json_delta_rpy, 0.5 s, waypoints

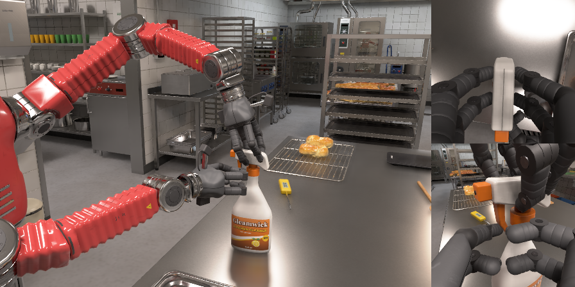R 560 395 209, 36 93 -9, 93 -36 0, 3, tips -1 -7 149, 18 11 108, -18 11 108, -18 -11 108. L 593 408 255, 34 6 -94, 15 -99 0, 18, tips 19 17 146, 18 -16 146, -18 -17 146, -18 17 146. Camera 874 -440 545, -40 88 -28, 91 41 0

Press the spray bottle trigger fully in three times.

{"right": {"position": {"x": -21.1, "y": 0.4, "z": 0.9}, "rotation": {"roll": -0.1, "pitch": 0.0, "yaw": -0.4}, "grip": 0.00, "thumb": {"thumb_x": 2.2, "thumb_y": 11.8, "thumb_z": -3.9}, "index": {"index_x": 0.0, "index_y": 0.3, "index_z": 0.2}, "middle": {"middle_x": 0.0, "middle_y": 0.4, "middle_z": -0.1}, "ring": {"ring_x": 0.0, "ring_y": -0.5, "ring_z": 0.4}}, "left": {"position": {"x": -2.2, "y": -0.9, "z": -4.6}, "rotation": {"roll": -0.2, "pitch": 0.6, "yaw": 0.1}, "grip": 0.02, "thumb": {"thumb_x": -0.1, "thumb_y": -23.2, "thumb_z": -11.0}, "index": {"index_x": 0.0, "index_y": 32.4, "index_z": -17.4}, "middle": {"middle_x": 0.0, "middle_y": 32.7, "middle_z": -17.3}, "ring": {"ring_x": 0.0, "ring_y": -32.4, "ring_z": -16.7}}}
